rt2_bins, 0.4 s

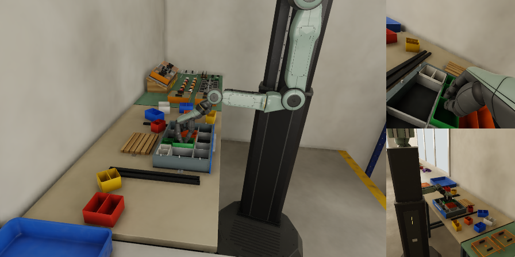R 228 -420 77, 19 1 -98, 15 -99 2, 0, tips 20 47 149, 31 63 150, 8 65 149, -13 52 67. Base. Camera 1214 -26 653, -85 -30 -43, -35 94 4

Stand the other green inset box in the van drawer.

0 126 129 119 125 125 127 254 128 128 128 128 128 128 128 128 128 128 128 128 128 128 128
